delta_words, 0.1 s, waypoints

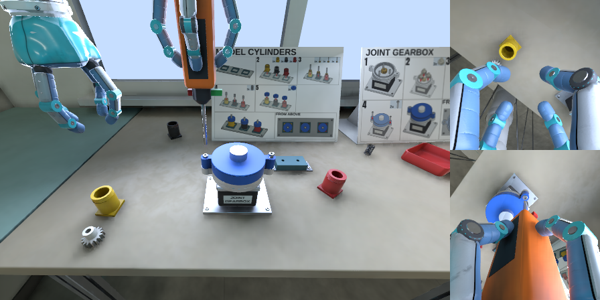R -36 31 262, 0 100 0, 1 0 100, 35, tips 0 -24 122, 23 0 122, 0 24 122, -25 0 122. L -216 113 254, -1 100 -1, -1 1 100, 46, tips 0 30 123, 29 0 123, 0 -29 123, -30 0 123. Base. Head 0 35. Camera 1159, 0 58 82, 100 0 0

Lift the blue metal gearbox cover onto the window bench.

R left 2 down 13 near 1 tipaway 0 close 15t500527485i464500476m500464476r537500477 L right 1 close 1t500500500i500500500m500500500r501500500 B500500500 E501500
